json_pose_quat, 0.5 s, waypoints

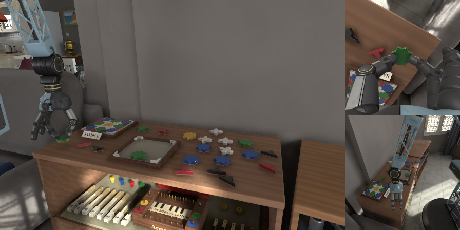R 616 19 67, 1 0 -100, -3 100 0, 27, tips 0 -25 176, 30 99 174, 0 25 179, -30 99 174. Base. Camera -278 -477 422, 95 4 -31, 3 -100 -4
{"arm": {"position": [0.616, 0.019, 0.067], "rotation": [0.004, -0.016, 1.000, -0.001], "gripper": 0.027, "thumb": [0.000, -0.025, 0.176], "index": [0.030, 0.099, 0.174], "middle": [0.000, 0.025, 0.179], "ring": [-0.030, 0.099, 0.174]}, "base": [0.000, 0.000, 0.000]}

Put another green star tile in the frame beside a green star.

{"arm": {"position": [0.598, -0.114, 0.072], "rotation": [0.002, -0.016, 1.000, 0.000], "gripper": 0.012, "thumb": [0.000, -0.015, 0.173], "index": [0.030, 0.094, 0.176], "middle": [0.000, 0.007, 0.173], "ring": [-0.030, 0.094, 0.176]}}
